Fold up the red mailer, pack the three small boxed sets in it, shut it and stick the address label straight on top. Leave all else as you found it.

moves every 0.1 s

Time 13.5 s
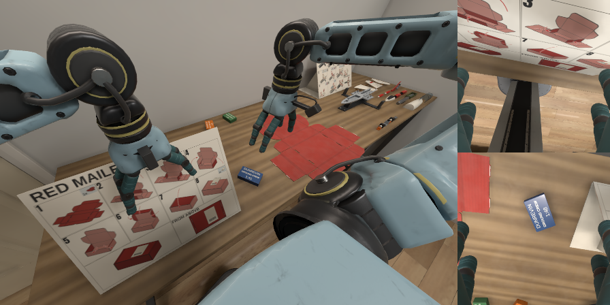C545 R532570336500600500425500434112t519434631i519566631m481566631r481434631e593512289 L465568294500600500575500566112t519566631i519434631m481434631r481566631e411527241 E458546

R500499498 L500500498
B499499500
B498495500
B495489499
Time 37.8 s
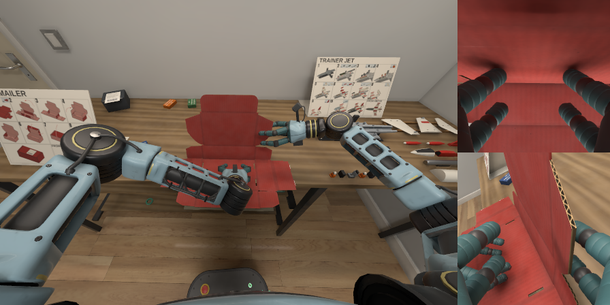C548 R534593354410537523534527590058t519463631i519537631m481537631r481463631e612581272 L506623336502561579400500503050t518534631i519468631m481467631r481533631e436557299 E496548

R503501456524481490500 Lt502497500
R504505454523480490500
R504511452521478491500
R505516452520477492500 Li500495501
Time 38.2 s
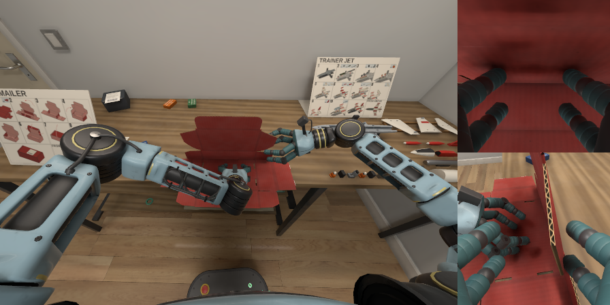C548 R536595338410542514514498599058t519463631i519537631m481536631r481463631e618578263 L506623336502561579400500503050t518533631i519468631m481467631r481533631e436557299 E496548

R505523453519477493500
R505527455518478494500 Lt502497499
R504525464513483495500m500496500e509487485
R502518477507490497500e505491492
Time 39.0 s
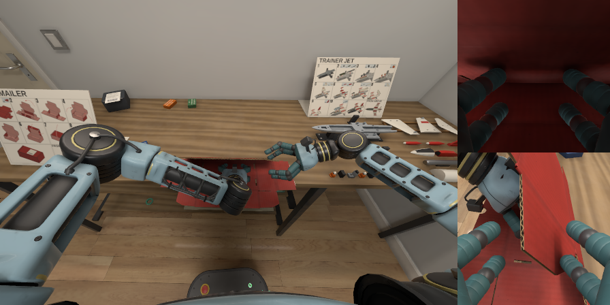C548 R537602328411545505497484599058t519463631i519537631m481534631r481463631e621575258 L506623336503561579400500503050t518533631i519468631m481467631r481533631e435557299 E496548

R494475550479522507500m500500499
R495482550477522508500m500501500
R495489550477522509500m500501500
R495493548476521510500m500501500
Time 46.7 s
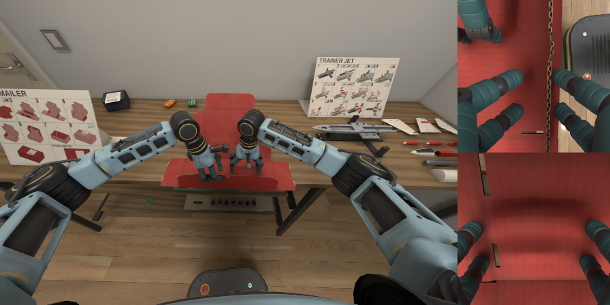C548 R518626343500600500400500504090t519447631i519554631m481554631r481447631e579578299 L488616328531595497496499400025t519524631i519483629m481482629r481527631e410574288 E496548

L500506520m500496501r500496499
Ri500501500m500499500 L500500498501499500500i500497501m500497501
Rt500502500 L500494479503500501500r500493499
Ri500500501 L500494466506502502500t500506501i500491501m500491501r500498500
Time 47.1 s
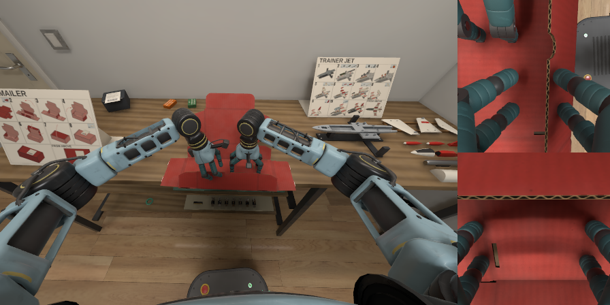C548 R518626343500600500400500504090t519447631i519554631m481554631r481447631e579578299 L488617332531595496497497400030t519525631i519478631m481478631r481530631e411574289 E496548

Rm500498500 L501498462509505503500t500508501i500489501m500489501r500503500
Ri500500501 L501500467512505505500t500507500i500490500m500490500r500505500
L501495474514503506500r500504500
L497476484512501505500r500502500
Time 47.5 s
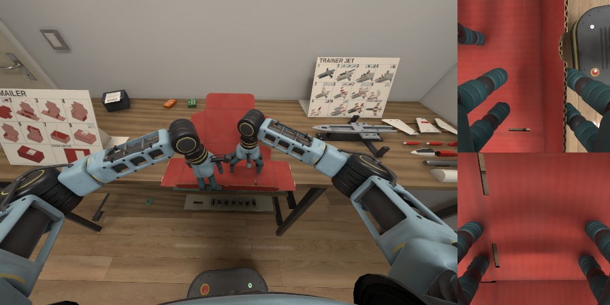C548 R518626343500600500400500503091t519447631i519554631m481553631r481447631e580578299 L488615321526596507492510401048t519533631i519468631m481468631r481533631e405574285 E496548

Rt500502501m500499501 L493460491508501503500
L494464496e494482502
Rr500501501 L496479499r500499500
hold
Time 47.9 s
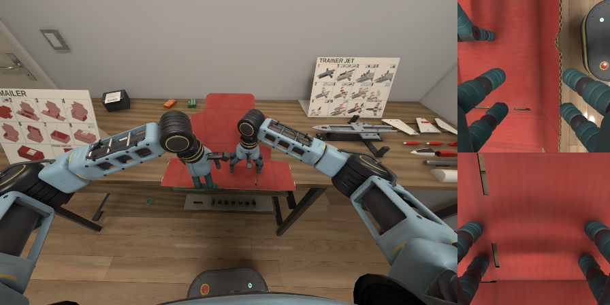C548 R518626343500600500400500503091t519447631i519553631m481553631r481447631e580578299 L487605319524596515491517402050t519533631i519467631m481467631r481534631e403568286 E496548

hold
hold
R501506498t499502501 L486496504496499496500
R501500498i500499500m500501500 L471492507492498492500
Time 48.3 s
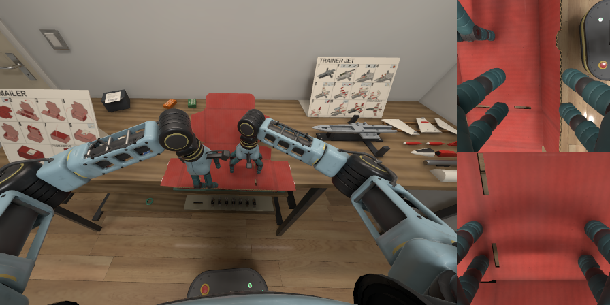C548 R518626343500600500400500503090t519447631i519553631m481552631r481447631e580578299 L486604319524596514491517402050t519533631i519467631m481467631r481533631e402568285 E496548

R500494498i500499500 L459489510489497489500
R499489498 L455488510489497488500
R492485498i500499500m500499500r500501500 L455490510490496487500
R483486497t501499500m500500499r500499500 L455494509492495486500
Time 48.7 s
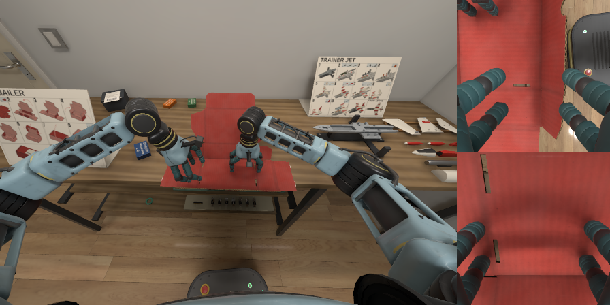C548 R517623342500600500400500503088t518449632i519553631m481553631r481448632e580577298 L472600321537593503496504400050t519533631i519467631m481467631r481533631e392568275 E496548

R466490498t501498500m500500499 L455501510495494483500
R453495498t501498499m500501500e460493511 L455508512498493480500
R449500498t500499499 L455516513500492477500
R454504498 L456521514502490475500
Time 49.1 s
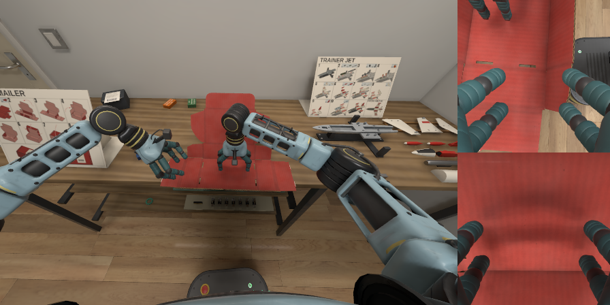C548 R506621341500600499400500503090t519447632i519553631m481553631r481447632e568575302 L459601325554584501503500400050t519533631i519467631m481467631r481533631e383569262 E496548

R465508499 L459526514503488474500
R476511499m500499500 L464527514504487475500
R487513499 L475525512503489479500
R495514499 L486520509503492484500
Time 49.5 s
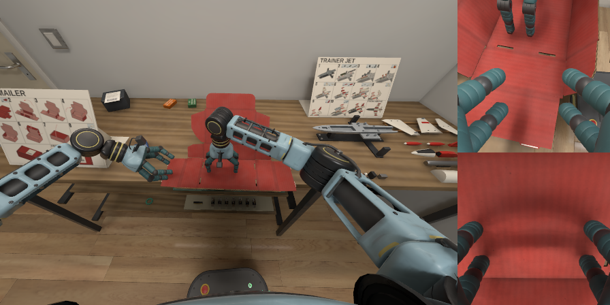C548 R494625341501600499400501503090t519447631i519553631m481553631r481447632e560576302 L445610331577562513517500401050t519533631i519467631m481467631r481533631e379572251 E496548

R499514499 L494517506503494488500
R501512499 L498514504503495490500
R501511499i500501500 L499510502502497493500
R501511499
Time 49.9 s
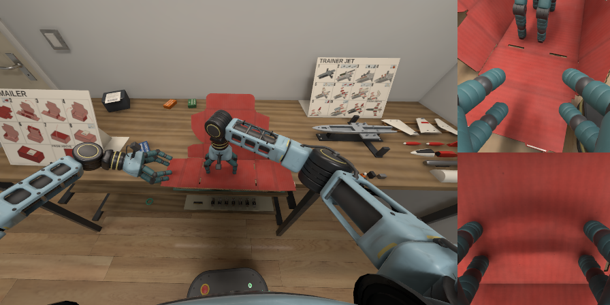C548 R493627342500600500400500503090t519447631i519552631m481553631r481446631e559577303 L443615333584551520523500403050t519533631i519467631m481467631r481533631e379575249 E496548

Rm500501500r500501500
L501501501
Ri500502500
hold
Lt500504501i500496501m500497501r500503501
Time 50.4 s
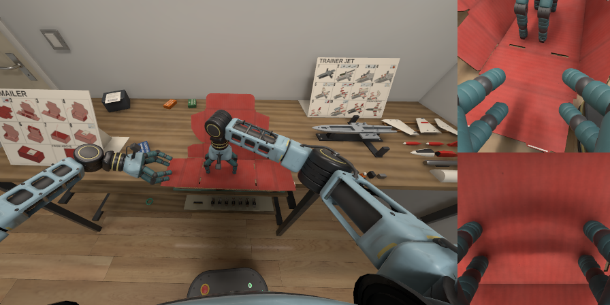C548 R493627342500600500400500503090t519446631i519552631m481552631r481446631e558577303 L443616334584550520523500403050t519533631i519467631m481467631r481533631e379576250 E496548

Rt500501501 Lt500520501i500481501m500481501r500519501
Ri500503500m500502500r500502500 Lt500538496i500458495m500458495r500542495
Lt500551485i500447484m500450486r500551486
Lt500543481i500455480m500455480r500545480
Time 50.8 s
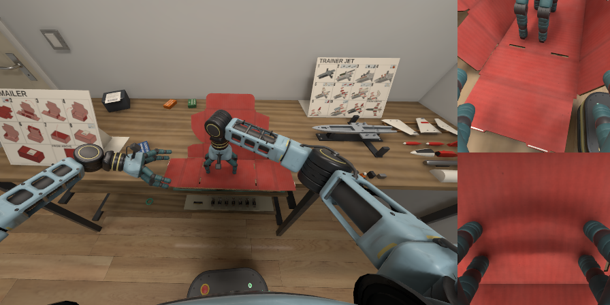C548 R493627342500600500400500503090t518447631i519552631m481553631r481447631e558577303 L443616334584550520523500403112t519577625i519425626m481426626r481574627e379576250 E496548

Lm500472483r500528483
hold
Rr500501501 Li500495496
Ri500504501
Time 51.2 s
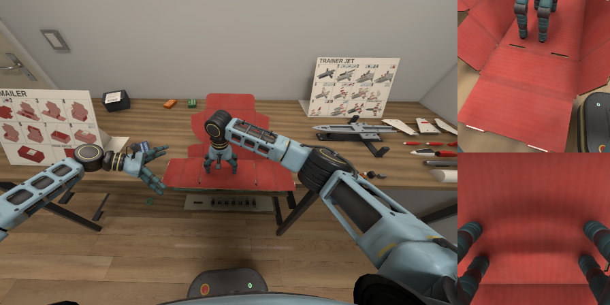C548 R493627342500600500400500503090t518447631i519552631m481553631r481447631e558577303 L443616334584550520523500403112t519594613i519409615m481408615r481594613e379576250 E496548

Rt500502501 L502508501500498500500
L504523501500495500500e501504499
Ri500504500 L511530501500494500500
Rm500499500 L523524499500494500500
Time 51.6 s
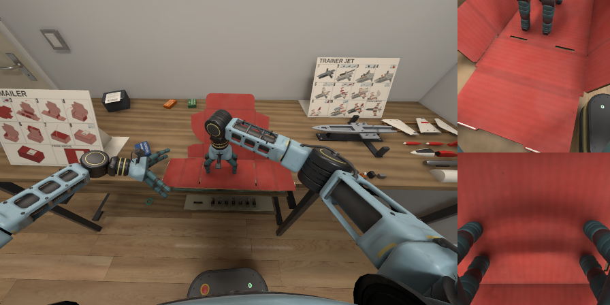C548 R493627342500600500400500503089t518447631i519552632m481554631r481447631e558577303 L445622334583550524527500404112t519594613i519407614m481408615r481595613e380577249 E496548

Ri500505499 L533514498500495501500
Rt500502500 L540506498
L535502505
L524500519500499500500
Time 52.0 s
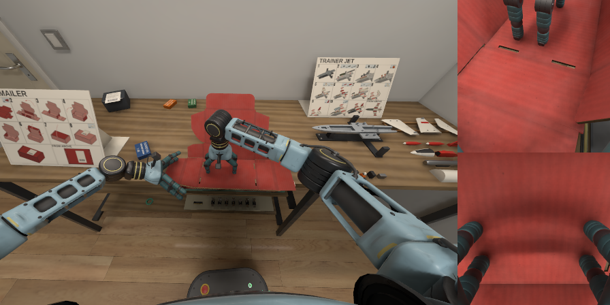C548 R493627342500600500400500503090t518447631i519552631m481553631r481447631e558577303 L456625334582550526531500405112t519595613i519407614m481408615r481595613e381580251 E496548

L512499531
L506500539t499499500
L504500537500500500500
Rr500500501 L504500531500502500500
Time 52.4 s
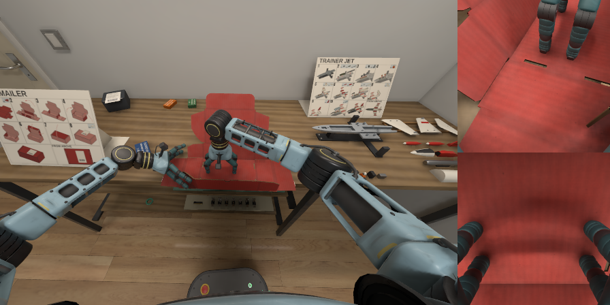C548 R493627342500600500400500503090t518447631i519553631m481553631r481447631e558577303 L459625346583550526530500405112t518593614i519407614m481408615r481595613e387584260 E496548

Ri500506499 L507500520500506501500
Ri500504500 L511500511500512501500t501501499
Rr500501500 L516500505500517501500e520500527
L519500502500520500500t502500500
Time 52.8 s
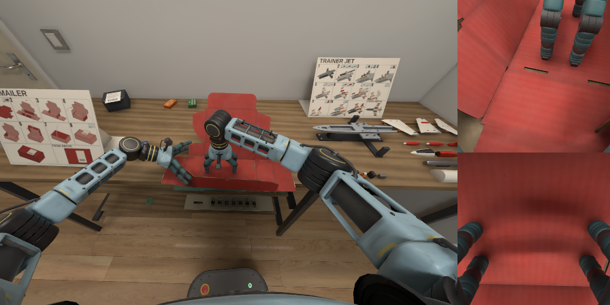C548 R493627343500600501400500503093t518447631i519556631m481554631r481446631e558577303 L463625349586550512514500401112t518595612i519407614m481408615r481595613e394586268 E496548

Ri500501501m500499501 L520500500500521500500
Rt501502500i500500501 L520500499500522501500
Ri500499500 L520500495499521501500
Rt501502501i500499500r500502500 L520501489499519501500i500501501m500497498
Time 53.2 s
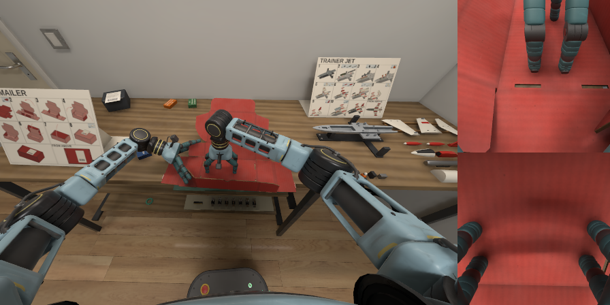C548 R493627342500600500400500503093t519446630i519556631m481553631r481446631e559577303 L468624348587550493491501400112t519594613i519404612m481408614r481595613e403585277 E496548

Ri500499500 L516502482499514501500
Ri500498500 L509502474i500501501m500498498
Ri500497500r500502501 L503500470m500499499
Rr500502501 L502500470499500500500
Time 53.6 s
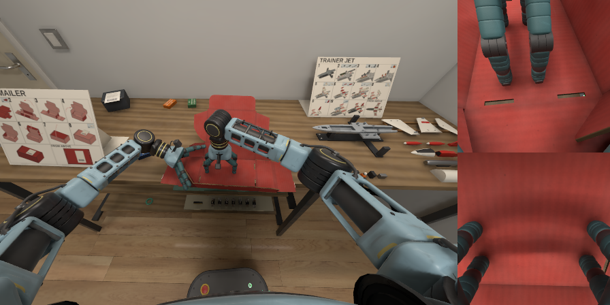C548 R493626342500600500400500503092t519447631i519555631m481553631r481447631e558577303 L471624339585550485482501402112t519594613i519405613m481404612r481595613e403585277 E496548

Ri500497501 L504500477499496500500m500501500
Ri500497501m500499501 L508500487499490500500
L510500498500487500500e487499487
Ri500496501 L508499507500488500500
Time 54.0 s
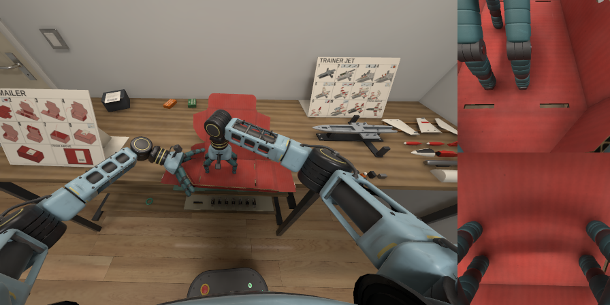C548 R493626342500600501400500503092t519447631i519555631m481553631r481447631e558577303 L472624336586550492491500400112t519594613i519406613m481407614r481595613e396586270 E496548

L505499514500491500500t499500499m500498498
Rt501503501 L503499519500494500500
L503500519500495500500m500496496
Ri500496501 Lt500504497m500496496
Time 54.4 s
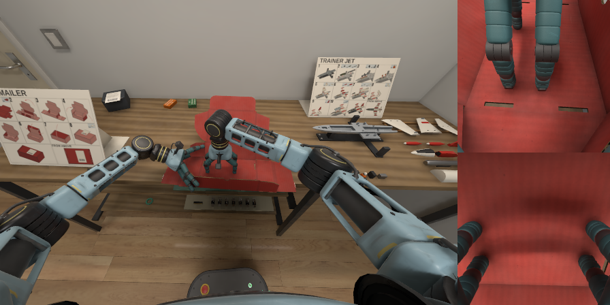C548 R493626342500600501400500503092t519446631i519554631m481553631r481446631e559577303 L473624341587550499499500400112t518591615i519406613m481408615r481595613e398586271 E496548

Lt500505496m500496496
Ri500495500 Lt501503497m500495495
Rt500504501 Lm500495495
Rr500503500 Li500499499m500495495
Ri500496501 Lt500500499i500506504m500505503r500493505
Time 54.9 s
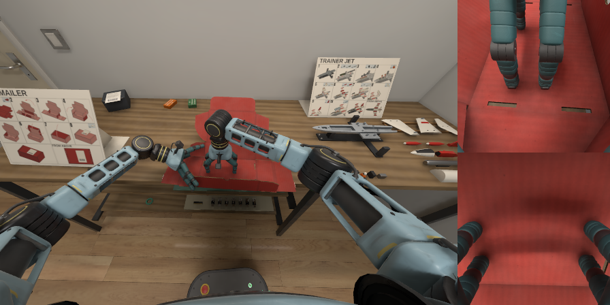C548 R493626343500600501400500503090t518446631i519552631m481553631r481447631e559577303 L473624342587550500500500400112t519594613i519406613m481407614r481595613e398586272 E496548

L502500502t500501500i500513508m500513508r500486509
Rt501504501 L501500501i500513508m500513508
L500500500i500513508m500513508r500489506
L500499499i500512508m500512508r500498501
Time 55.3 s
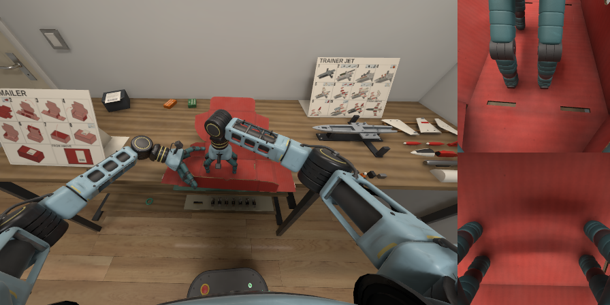C548 R493626343500600500400500503090t518447631i519553631m481553631r481448631e558577303 L473624341587550500500500400112t518597611i519420622m481421623r481582621e397586271 E496548

Rt501504501r500501501 L500499499t500495505i500502501m500501500r500499501
Ri500497501m500499500 L500499498t500493506i500503501m500500499r500495503
Rr500500501 L499500497500501501500m500500499
L499500497t500495504i500504502m500504502r500493504
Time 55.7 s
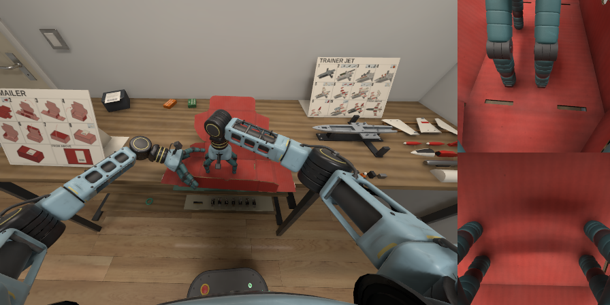C548 R493626342500600500400500503090t519447631i519553631m481553631r481448631e558577303 L472624340587550500500500400112t518591616i519425625m481421623r481580623e396586270 E496548

L499500497i500504502m500506504r500493504
L499500497500501500500t500497502i500504502m500507504r500494503
L500502497m500508504r500494503
L500505498t500498501i500503501m500508504r500494502
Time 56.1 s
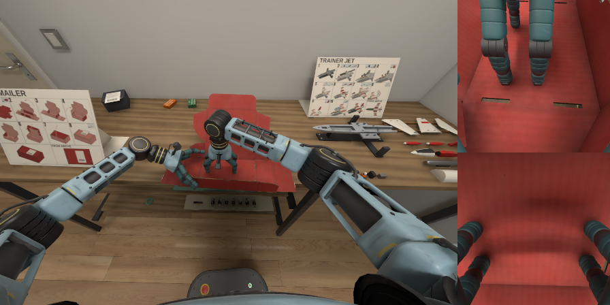C548 R493626342500600500400500503090t519447631i519552631m481553631r481448631e558577303 L471624339586550499499500400112t518588618i519428627m481423624r481575625e396586269 E496548

Ri500498501r500499500 L501507499t500498501i500503501m500509504r500494502
L501508500m500509504r500495502
L501508500r500495503
Li500501501m500508504r500494503
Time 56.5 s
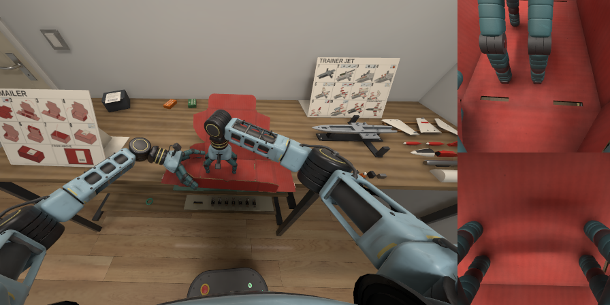C548 R493627343500600500400500503090t519447631i519553631m481553631r481448631e558577303 L471625340587550500499501400112t518586619i519431627m481424624r481575625e396586270 E496548

Li500501501
Rr500498500 Lt500499501i500503502m500510505r500491505
Li500504502m500512506r500489505
Lt500494504i500505502r500491504
L501505500t500497502i500501500m500506503r500496502
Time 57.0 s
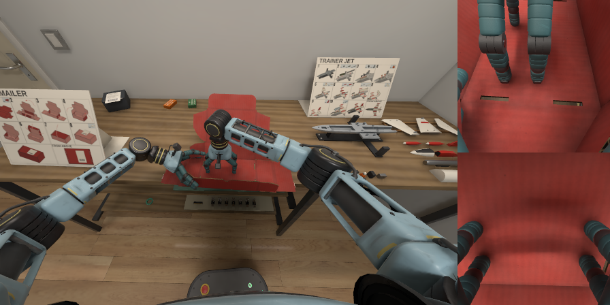C548 R493626343500600500400500503090t519447631i519553631m481553631r481448631e558577303 L471624340586550500499501400112t518584620i519435630m481424625r481575625e396586270 E496548

Rr500497500 L502503500t500501499i500498499m500500499r500500499
L500501500t500505497i500494499m500498498r500503498
Ri500499502 L496500501t500506497i500494499m500497498r500504498
Rt500504500 L490499501
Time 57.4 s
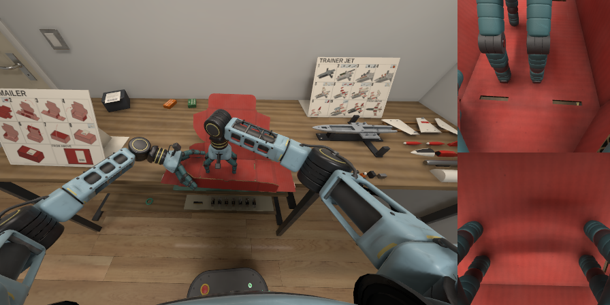C548 R493626342500600500400500503090t519447631i519553631m481553631r481448631e558576303 L471624339586550499499501400112t518590617i519429628m481422623r481578623e395586269 E496548

Ri500499501 L486499501t500501499
Rr500496500 L483500501i500507503m500505503r500495503
L482500502t500498501i500509504m500507504r500493504
Rm500501500 L480500502i500509504r500492504
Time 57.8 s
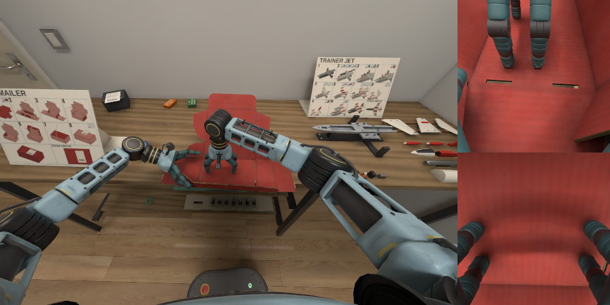C548 R493626342500600500400500503088t519448631i519552631m481553631r481448631e558577303 L466624340587550499499501400112t518590617i519433630m481424624r481576625e394585268 E496548

L476500502t500497502i500497497m500506503
Rt500502501 L473500502t500496503i500491495m500501500r500499500
Rt500501501 L471500503t500495503i500492495m500501500r500499500
L467494504500497500500i500494496m500498499r500502499
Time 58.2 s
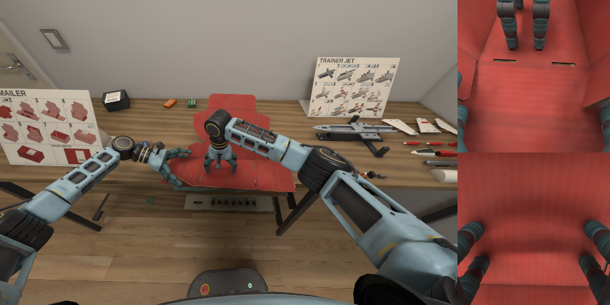C548 R493626342500600500400500503088t519448631i519552631m481553631r481447631e558577303 L456624340587550499499500400112t518585620i519429627m481428626r481573626e393584267 E496548

Ri500500501r500496499 L459483505500491500500t500499500i500494496m500496498r500504498e482485487
Rt500501500 L461478504500489500500t500499500i500488494m500488494r500511494
Ri500501500 L474483503m500490495
Li500493496m500493496r500507496
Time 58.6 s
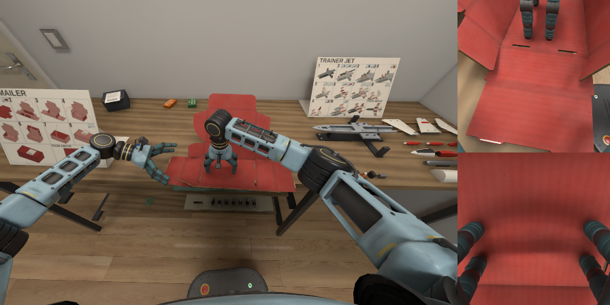C548 R493626342500600500400500503088t518448631i519552631m481554631r481444631e558577303 L444618342586550508509500400112t518583621i519418622m481418622r481582621e387580263 E496548

Rt500500501m500499500r500501500
Rr500502500
Rt500499501
hold
Ri500502500
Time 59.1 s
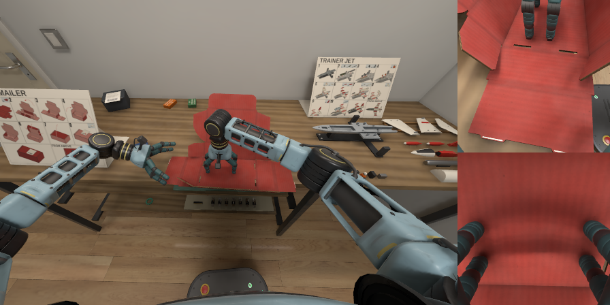C548 R493626342500600500400500503088t518448631i519552631m481553631r481446631e558577303 L444618342586550508509500400112t518583621i519417621m481417621r481583621e387580262 E496548

hold
Rt500499500 L502500500
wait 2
Rt500498500
Ri500503500
Rt501498500
L501501499500499500500t500507495i500493495m500493495r500507495
R503512498 L505508497500497500500t500511492i500489492m500489492r500511492
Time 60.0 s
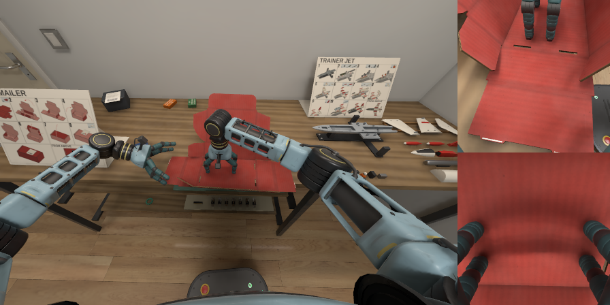C548 R493626342500600500400500503088t518448631i519552631m481553631r481446631e558577303 L444618342586550508509500400112t518583621i519417620m481417621r481583621e387580262 E496548

Rt501497500 L509515495500494500500t500510493
Ri500504501r500501501 L516516495i500492494
L522513496m500495496
L526509498
